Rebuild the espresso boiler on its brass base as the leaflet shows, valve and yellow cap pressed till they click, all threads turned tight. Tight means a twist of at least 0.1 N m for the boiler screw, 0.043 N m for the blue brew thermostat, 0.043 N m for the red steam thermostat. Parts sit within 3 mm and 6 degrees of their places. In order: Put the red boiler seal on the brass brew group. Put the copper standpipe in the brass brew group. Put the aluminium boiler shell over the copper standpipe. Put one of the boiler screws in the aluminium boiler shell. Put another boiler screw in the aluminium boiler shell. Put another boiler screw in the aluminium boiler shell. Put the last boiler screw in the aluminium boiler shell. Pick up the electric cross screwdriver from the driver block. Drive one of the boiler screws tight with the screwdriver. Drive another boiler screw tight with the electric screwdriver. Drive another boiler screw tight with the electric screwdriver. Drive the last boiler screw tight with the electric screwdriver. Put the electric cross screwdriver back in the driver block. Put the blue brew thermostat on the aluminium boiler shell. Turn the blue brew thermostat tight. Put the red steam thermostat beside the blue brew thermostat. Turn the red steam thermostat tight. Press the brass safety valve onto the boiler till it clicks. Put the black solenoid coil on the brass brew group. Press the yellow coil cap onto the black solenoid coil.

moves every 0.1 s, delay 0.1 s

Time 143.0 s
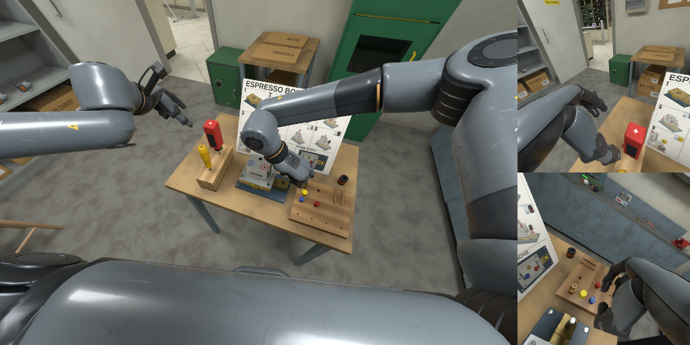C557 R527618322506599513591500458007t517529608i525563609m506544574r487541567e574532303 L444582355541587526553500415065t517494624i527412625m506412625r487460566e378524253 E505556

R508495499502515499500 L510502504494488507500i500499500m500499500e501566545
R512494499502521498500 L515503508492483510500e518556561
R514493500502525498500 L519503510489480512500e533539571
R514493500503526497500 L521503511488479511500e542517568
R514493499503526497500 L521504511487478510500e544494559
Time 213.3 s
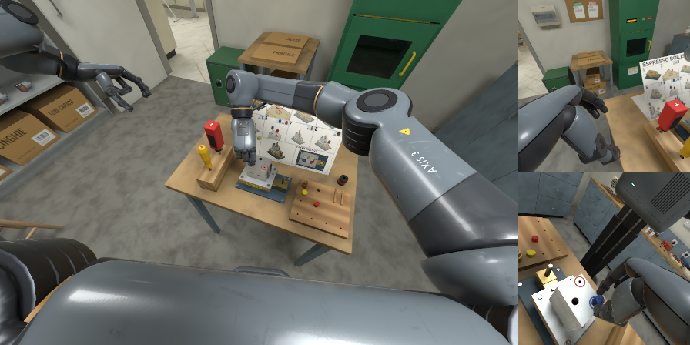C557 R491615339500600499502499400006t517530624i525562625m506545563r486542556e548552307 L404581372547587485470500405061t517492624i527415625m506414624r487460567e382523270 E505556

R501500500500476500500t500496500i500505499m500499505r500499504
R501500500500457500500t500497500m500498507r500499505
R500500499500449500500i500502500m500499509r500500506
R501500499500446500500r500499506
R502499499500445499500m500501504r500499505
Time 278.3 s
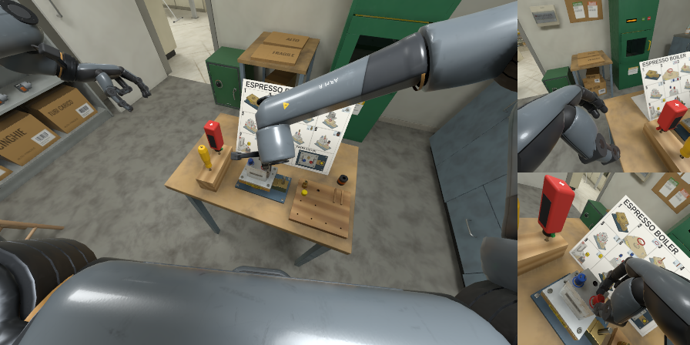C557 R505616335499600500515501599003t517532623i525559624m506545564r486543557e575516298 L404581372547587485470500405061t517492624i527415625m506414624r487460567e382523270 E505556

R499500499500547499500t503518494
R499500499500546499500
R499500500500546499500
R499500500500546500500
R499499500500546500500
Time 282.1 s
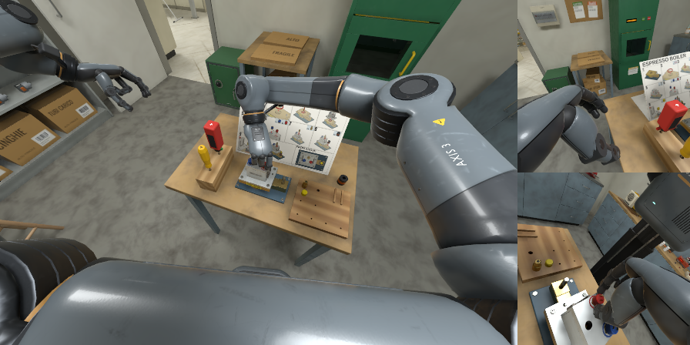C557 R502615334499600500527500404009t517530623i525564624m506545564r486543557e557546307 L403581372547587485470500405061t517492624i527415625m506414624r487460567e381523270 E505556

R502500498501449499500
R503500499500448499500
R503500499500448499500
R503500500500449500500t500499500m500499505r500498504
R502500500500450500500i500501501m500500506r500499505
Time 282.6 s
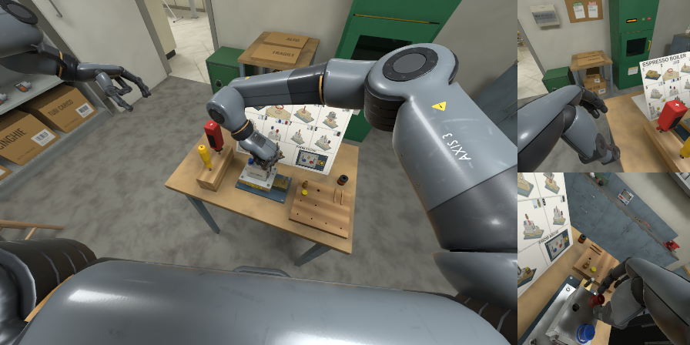C557 R503615334499600500595501469009t517529623i525565624m506545564r486543557e551536307 L404581372547587485470500405061t517492624i527415625m506414624r487460567e382523270 E505556

R502500500500450499500t500498501m500500506r500499505e510473494
R503499500500450499500m500500506r500499505
R502499500500449500500m500499505r500499505
R502500501500450501500m500499504r500499504
R502500501500449500500
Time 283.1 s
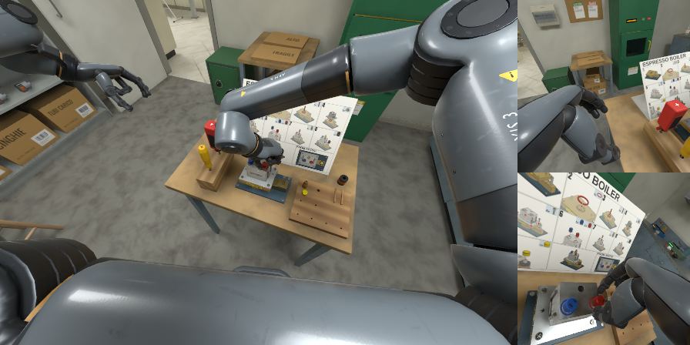C557 R504616334500600500579500561012t516527624i525566625m506544573r487541564e559523304 L404581372548587485470500405061t517492624i527415625m506414624r487460567e382523270 E505556

R501500501500450500500
R500501501500450501500
R500500501500449501500
R501500501500453500500e533494484
R501500501500471501500
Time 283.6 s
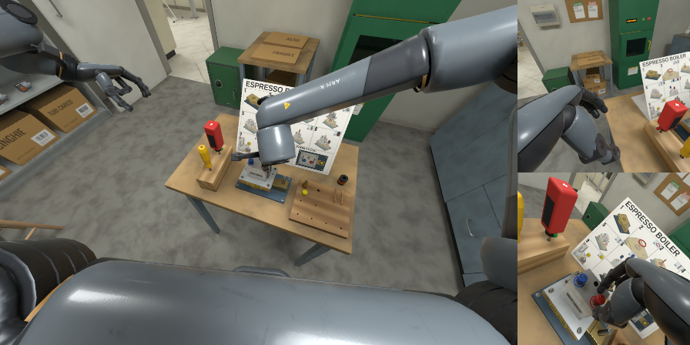C557 R504616335500600500494500600011t516527624i525566625m506544575r487540567e578516297 L404581372548587485470500405061t517492624i527415625m506414624r487460567e382523270 E505556

hold
hold
hold
R500500501500500500500
hold
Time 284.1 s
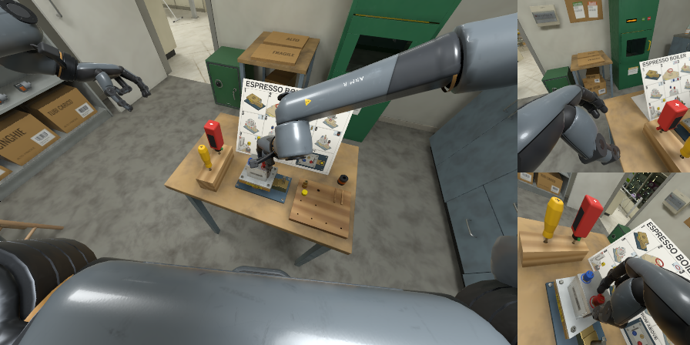C557 R504616335499600500469500595011t516527624i525566625m506544575r487540567e583515294 L404581372547587485470500405061t517492624i527415625m506414624r487460567e382523270 E505556

Rt500507500i499494500
R500500500500501500500
Ri499494500
R500500500500501500500t501504499i500496499
Rt501509497i499492497m500500498r500500498
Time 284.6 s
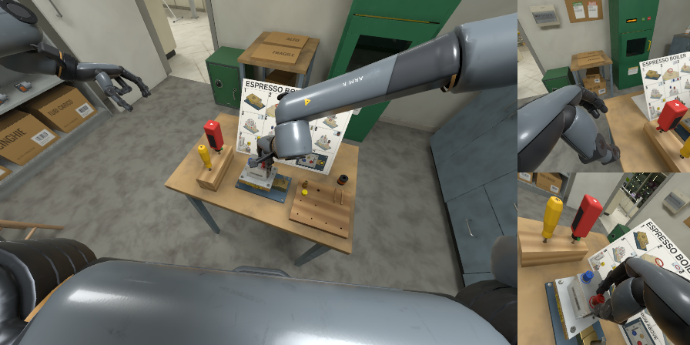C557 R504616335499600500469500595005t516531624i525561626m506544575r487540567e583515294 L404581372547587485470500405061t517492624i527415625m506414624r487460567e382523270 E505556

Rt502512496i499489496m500500497r500500497
R500500499500512500500i499489496
R500499499500533500500t502512496i499488495m500500497r500500497
R500499499500547500500m500500497r500500497e466504515
R500499499500551499500t503512496m500500497
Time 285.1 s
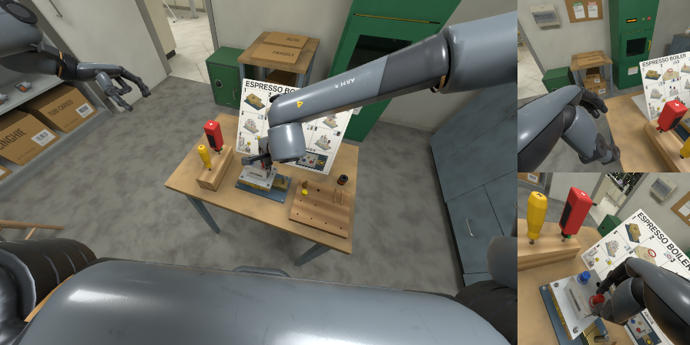C557 R504616335499600500493500600002t516533623i525560625m506544571r487540563e579516296 L403581372547587485470500405061t517492624i527415625m506414624r487460567e381523270 E505556

R500499499500552499500i499489496m500500497r500500497
R499499499500552500500
R499499499500552500500m500500497r500501497
R499499499500552499500
R498499500500551499500m500500497r500501498
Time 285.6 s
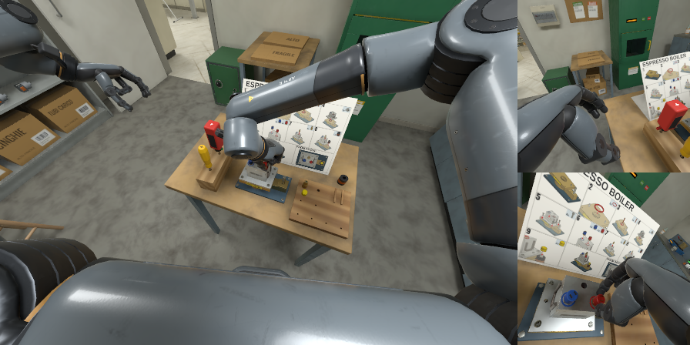C557 R504616334499600500578501562003t515532623i525559624m506544567r487541559e560524304 L404581372547587485470500405061t517492624i527415625m506414624r487460567e382523270 E505556

R498499500500551500500
R498499500500551500500
R498499501500552500500t505512497m500501499r500501499e489516502
R498499501500552501500e492512502
R498499502500552501500
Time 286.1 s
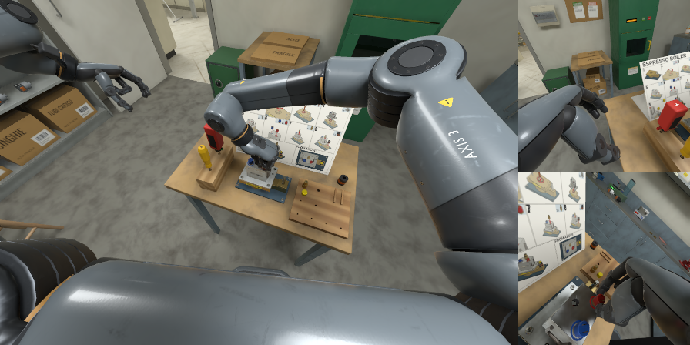C557 R503616333500600500595500470002t514533623i525559624m506544564r487542557e551535307 L404581372547587485470500405061t517492624i527415625m506414624r487460567e382523270 E505556

R498499502500552501500
R499499502500552501500
R499500502500552501500
R499500502500552501500e530509498
R500499502500540501500
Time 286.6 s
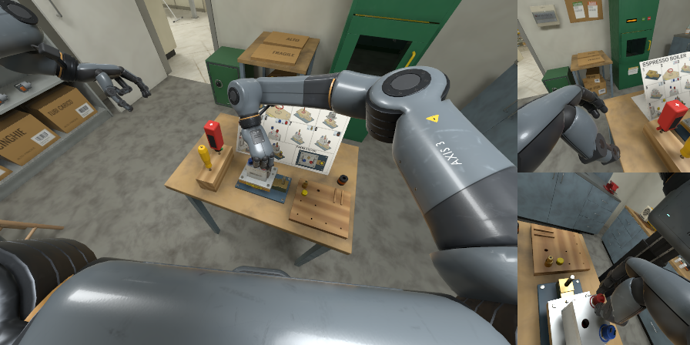C557 R502616334500600500528500404003t515533623i525560625m506545564r486543556e557545307 L404581371547587485470500405061t517492624i527415625m506414624r487460567e382523270 E505556

R500499501500520501500
hold
hold
R500499501500499500500t503509498i499491497
Rt501503499i500497499
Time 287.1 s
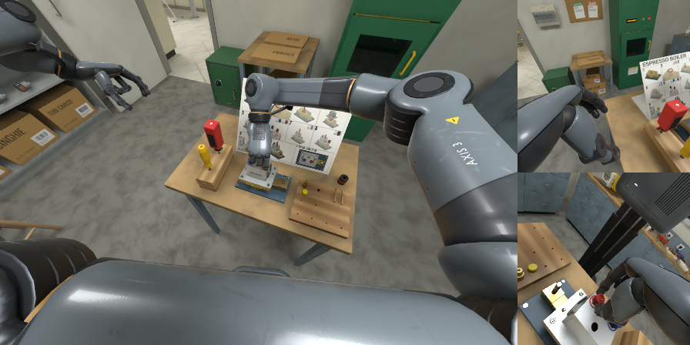C557 R502615334499600500492500400003t516533623i525560625m506545564r486543556e564545307 L404580372547587485470500405061t517492624i527415625m506414624r487460567e382523270 E505556

R500500500500499500500t500499500i500501500
R500500500t500498500i500501500
R500500500500499500500t500498500i500501500
R500500500500495500500t500498500i500502500
R501500499500477500500t500497500i500503500
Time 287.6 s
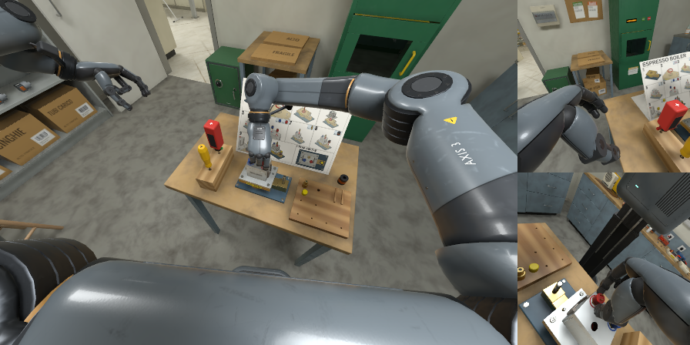C557 R502615335500600500494500400006t516531623i525563625m506545564r486543556e563545307 L404580372547587485470500405061t517492624i527415625m506414624r487460567e382523270 E505556

R501500498501459500500
R500499498501450500500t500498500m500499503r500499503
R500499498500448499500t501498500m500499507r500498506
R502499499500448499500m500498507r500497507
R503499499500449499500m500500506r500499506
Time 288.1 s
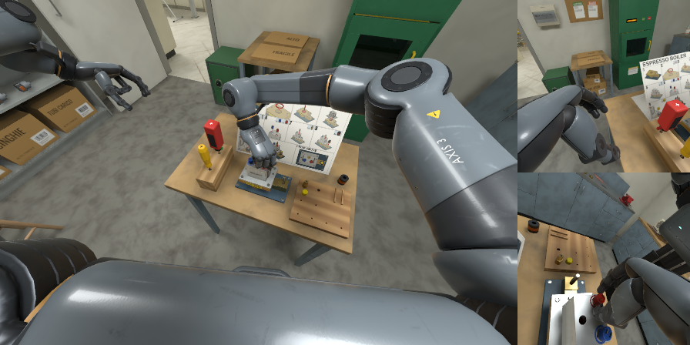C557 R503615334499600500561501421010t516528623i525566625m506544567r487541559e553541307 L404581372547587485470500405061t517492624i527415625m506414624r487460567e382523270 E505556

R503499499500449499500m500501505r500500504e494473496
R503500500500449500500
R502499500500448500500r500500502
R502500500500449500500m500500501
R502499500500449500500
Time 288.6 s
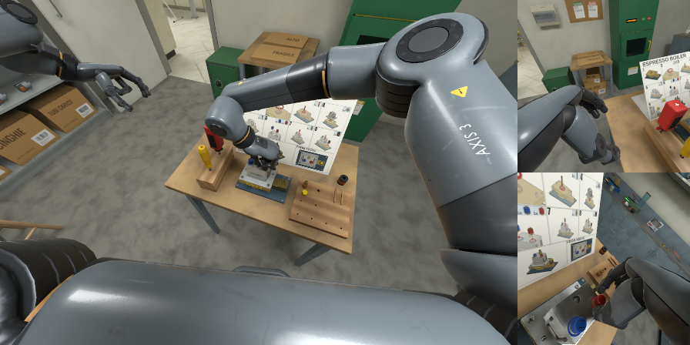C557 R504616334499600500600501507011t516527623i525566625m506544574r487540566e552528305 L404581372547587485470500405061t517492624i527415625m506414624r487460567e382523270 E505556

R502499500500450500500
R502499501500449500500
R501500501500450500500
R501500501501449500500
R501500501500450501500e535487486
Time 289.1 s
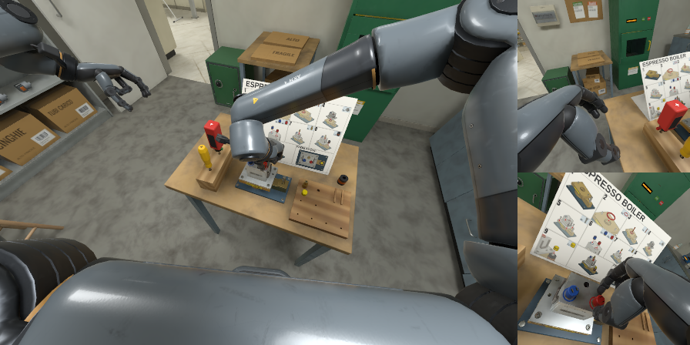C557 R504616335499600500550501586011t516527623i525566625m506544575r487540567e564517301 L404581372548587485470500405061t517492624i527415625m506414624r487460567e382523270 E505556

R500500501500450501500
R500500501500453501500
R501500501500471501500
hold
R500500501500499500500
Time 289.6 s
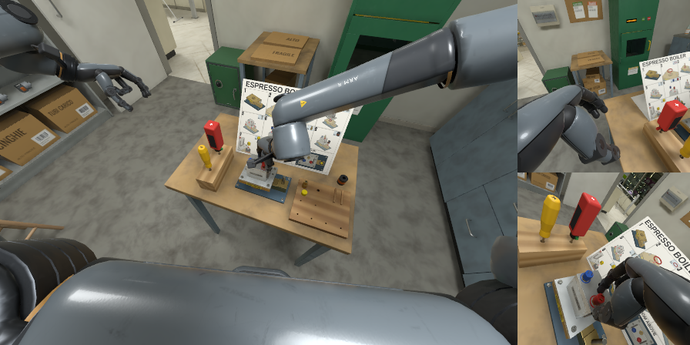C557 R504616335500600500470499595011t516527623i525566625m506544575r487540567e580513294 L403581372547587485470500405061t517492624i527415625m506414624r487460567e381523270 E505556

hold
hold
R500500500t501502500i500497500
Rt500504500i499494500
R500500500499501500500t500504500
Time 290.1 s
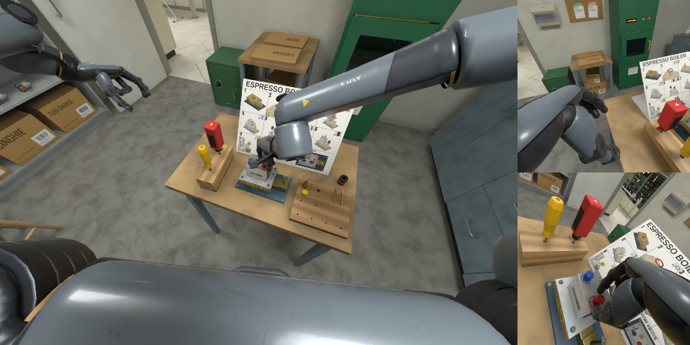C557 R504616335500600500469499595011t517527623i525565625m506544575r487540567e581514294 L404581372547587485470500405061t517492624i527415625m506414624r487460567e382523270 E505556

Rt500504500i500495499
R500500500500501500500t500504500i500499499
R500500499500505500500t501501500i500496499
R501500499500522500500t501506498i499492498m500500498r500500498
R501500499500541500500t501510497i499487496m500500497r500500497
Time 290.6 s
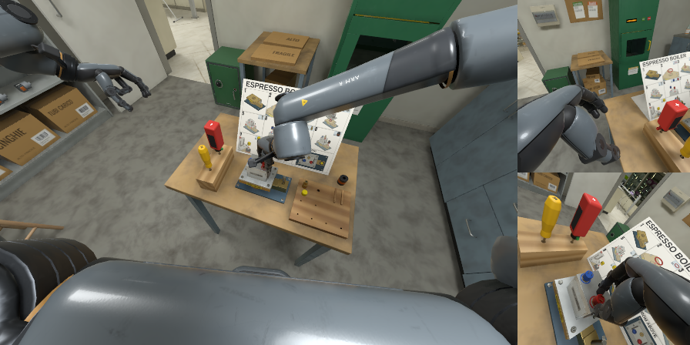C557 R504616335500600500473500596005t516531624i525561625m506544575r487540567e580514294 L404581372547587485470500405061t517492624i527415625m506414624r487460567e382523270 E505556

R500500499500550500500t501511497i499486495e463506515
R500500498500552499500t501512497i499486495m500500497r500500497
R500500498500552499500m500500497r500500497
R499500498500552499500t503512496m500500497
R499500499500552499500t504512496m500500497r500500497
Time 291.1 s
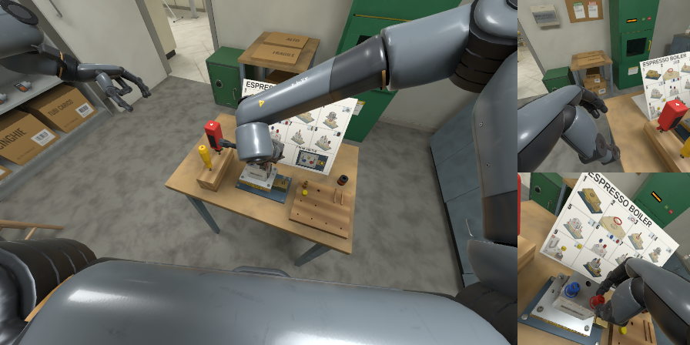C557 R505616334499600500557501582003t515532623i525558625m506544570r487540562e564519302 L404582372547587485470500405061t517492624i527415625m506414624r487460567e382523270 E505556

R499500499500551500500
R498500499500551500500m500500497r500500497
R498500500500551500500
R498500500500551500500m500500497r500501498
R497500501500551500500
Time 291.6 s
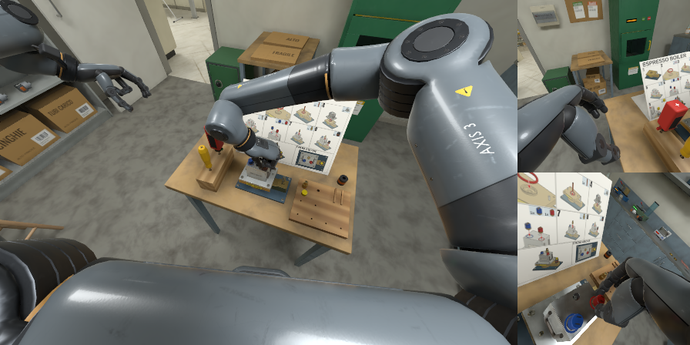C557 R504616333499600500600501498003t515532623i525558625m506544566r487540558e552531306 L404581372547587485470500405061t517492624i527415625m506414624r487460567e382523270 E505556

R497500501500551500500
R498500501501551501500t505512497m500501499r500501499e507517502
R498500502501551501500
R498500503501551501500
R499500503500552501500
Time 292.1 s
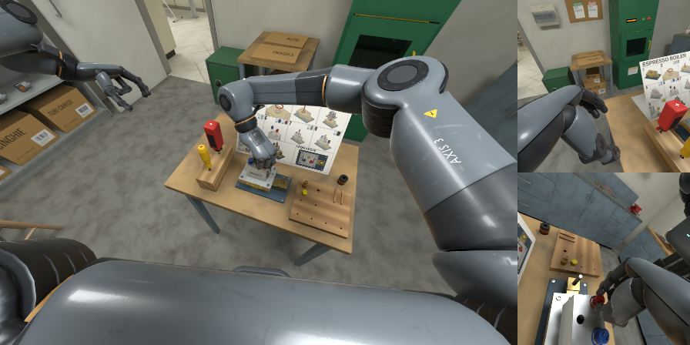C557 R503616334500600500554500416003t516532623i525559625m506545564r487542557e553542308 L404581372547587485470500405061t517492624i527415625m506414624r487460567e382523270 E505556

R499501503500548501500
R500501502500530501500
R500500501
hold
R500500501501500500500
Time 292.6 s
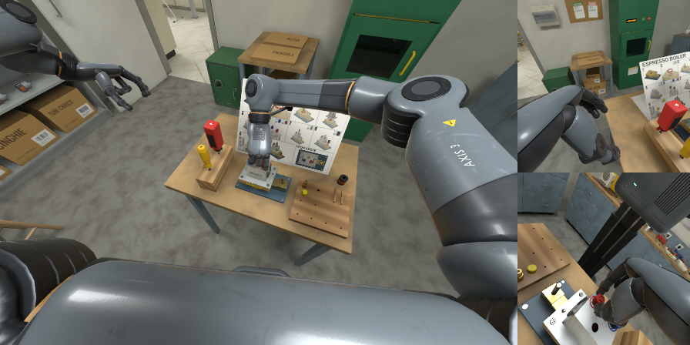C557 R502616334499600499491499400003t516532623i525559625m506545564r487542557e564547307 L403581372547587485470500405061t517492624i527415625m506414624r487460567e381523270 E505556

hold
hold
Rt502509497i499489496r500501500
R500501501500498500500t501503499i500496499
Rt500499500i500501500r500499500
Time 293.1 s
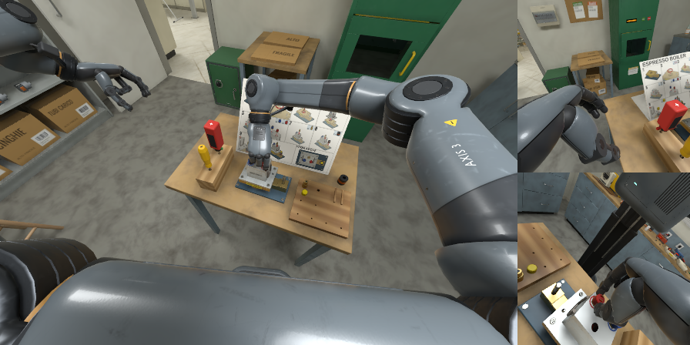C557 R502616334500600500491500400004t517532623i525560625m506545564r486542557e564546307 L404581372547587485470500405061t517492624i527415625m506414624r487460567e382523270 E505556

Rt500499500i500501500r500499500
R500500500501499500500t500498500i500501500
R500500500501495500500t500497500i500502500
R500500500500477500500t500496500i500503499
R500500499500458500500t500498500i500503499
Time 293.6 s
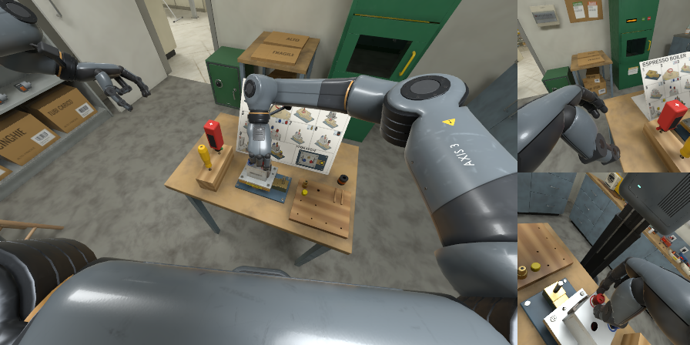C557 R503616335500600500500500400008t516529623i525563626m506545564r487542557e563546307 L404581372547587485470500405061t517492624i527415625m506414624r487460567e382523270 E505556

R500500498500450500500i500503500m500500501
R501500498500449499500m500500502r500500502
R502499498500448499500m500499505r500499505
R503499499500448500500t500499501m500499507r500500506e490475497
R503499499500448500500m500499507r500499506
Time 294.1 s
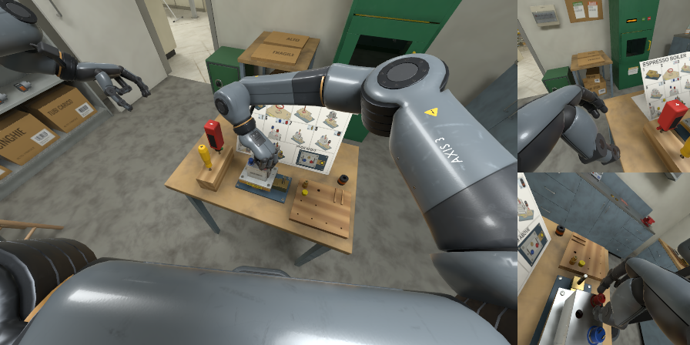C557 R503616334499600500581501441011t516528623i525566625m506544567r487541560e552540307 L404581372547587485470500405061t517492624i527415625m506414624r487460567e382523270 E505556

R503499499501448499500m500500506r500499505
R502499500501449499500i500499500
R502499501500449500500r500500502
R502500500500449500500m500500501
R502500500500449500500r500500501
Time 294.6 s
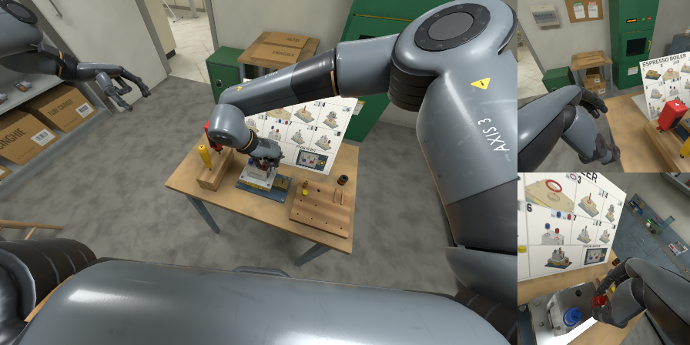C557 R504616334499600500594501535012t516527624i525566625m506544574r487540566e554527305 L404581372548587485470500405061t517492624i527415625m506414624r487460567e382523270 E505556

R502499501500449500500
R502499501500450500500
R501500501500450500500
R500500501500449500500e535487486
R500500501500449500500
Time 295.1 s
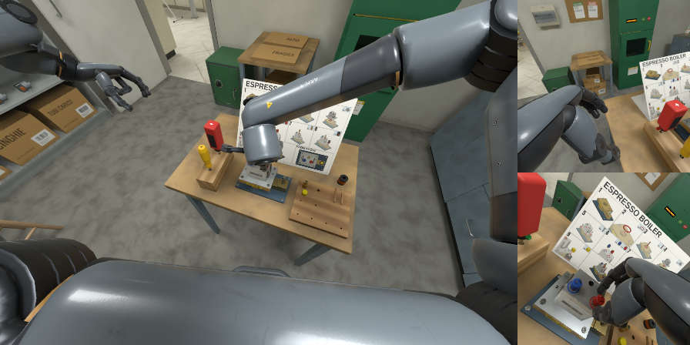C557 R504616335500600500523500597011t516527624i525565625m506544575r487540567e569517300 L404581372548587485470500405061t517492624i527415625m506414624r487460567e382523270 E505556

R500500501500453501500
R500500501500471501500
R501499501500491501500
hold
hold
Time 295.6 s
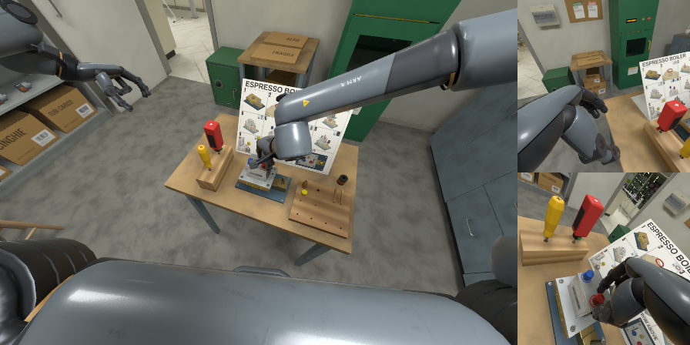C557 R504616335500600500468499595011t516527624i525565625m506544575r487540567e581514294 L404581372547587485470500405061t517492624i527415625m506414624r487460567e382523270 E505556

hold
hold
Rt500506500i499494500
hold
R500500500500501500500t500507500i499494500
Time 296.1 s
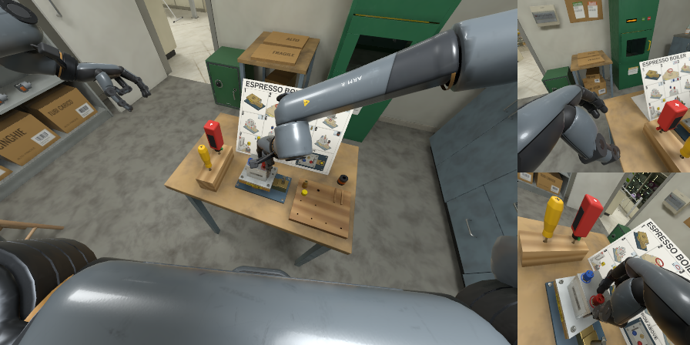C557 R504616335499600500469500595008t516529624i525563626m506544575r487540567e582514294 L404581372547587485470500405061t517492624i527415625m506414624r487460567e382523270 E505556

Rt501504498i500495498
Rt501508497i499491496m500500498r500500498
R500501500500504500500t502510497i499490496m500500497r500500497
R500500499500522500500t502511497i499489496e484500507
R501500499500541500500t502512497i499488496m500500497r500500497
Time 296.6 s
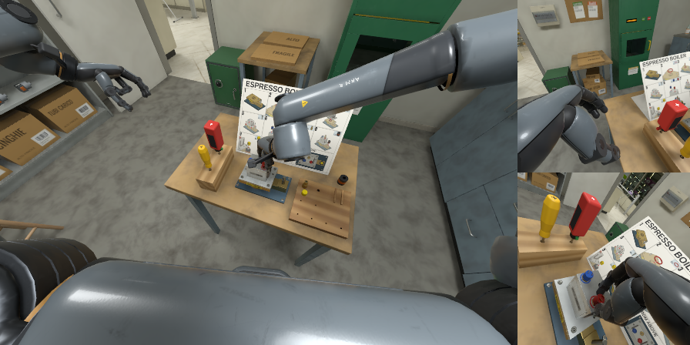C557 R504616335499600500476500597003t516532623i525560625m506544573r487540564e581515294 L404581372547587485470500405061t517492624i527415625m506414624r487460567e382523270 E505556

R500500499500550499500m500500497r500500497
R500499499500552499500m500500497
R500500499500553500500t503512496m500500497r500500497e462512513
R500500499500552500500
R499499499500551499500t504513496m500500497r500500497
